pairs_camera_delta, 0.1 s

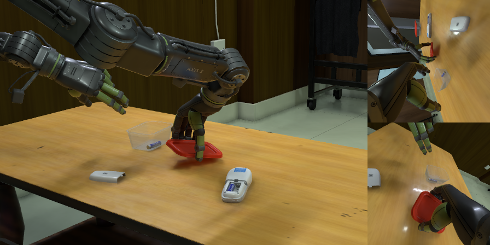R 9 60 1315, -10 98 19, -49 -21 85, 71, tips 13 2 125, 21 90 125, 5 86 125, -12 92 122, -27 92 108. L -184 -41 1384, 41 47 78, -85 -11 51, 88, tips 15 5 124, 24 -98 126, 6 -98 125, -10 -41 66, -21 -39 60. Camera 430, -3 -97 -26

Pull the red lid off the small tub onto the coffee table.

R: position x=+1 y=+11 z=+2 rotation rx=+0.0 ry=+0.0 rz=-0.3 grip=-15 thumb thumb_x=+1 thumb_y=+47 thumb_z=-8 index index_x=-1 index_y=-24 index_z=-1 middle middle_x=+0 middle_y=-3 middle_z=+0 ring ring_x=+0 ring_y=-6 ring_z=+0 little little_x=+1 little_y=-4 little_z=+1 | L: position x=-51 y=-23 z=+30 rotation rx=-6.5 ry=-1.3 rz=+3.7 thumb thumb_x=+0 thumb_y=+1 thumb_z=+0 index index_x=+0 index_y=+0 index_z=+0 middle middle_x=+0 middle_y=+0 middle_z=+0 ring ring_x=+0 ring_y=+0 ring_z=+0 little little_x=+0 little_y=+0 little_z=+0
